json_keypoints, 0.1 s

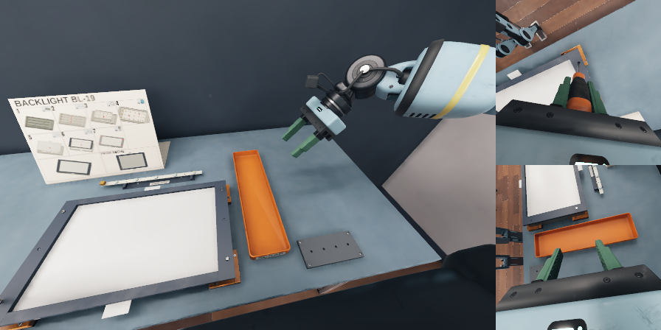R 516 -196 215, 1 64 -76, 100 0 1, 62. L 316 476 196, 1 0 -100, 61 80 0, 29. Base. Head -10 45. Camera 182 -15 492, 70 -13 -70, -18 -98 0
{"right": {"points": [515.0, -272.8, 306.5, 474.6, -195.6, 214.3, 557.1, -195.5, 215.2]}, "left": {"points": [315.5, 476.2, 316.1, 331.2, 495.6, 196.2, 301.5, 456.6, 196.0]}, "base": [0.0, 0.0, 0.000], "head": [-0.178, 0.780]}

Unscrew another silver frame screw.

{"right": {"points": [515.2, -272.6, 306.5, 474.8, -195.4, 214.3, 557.3, -195.2, 215.1]}, "left": {"points": [315.5, 476.2, 322.1, 322.5, 484.0, 202.2, 310.2, 468.3, 202.1]}, "base": [0.2, 0.2, 0.000]}
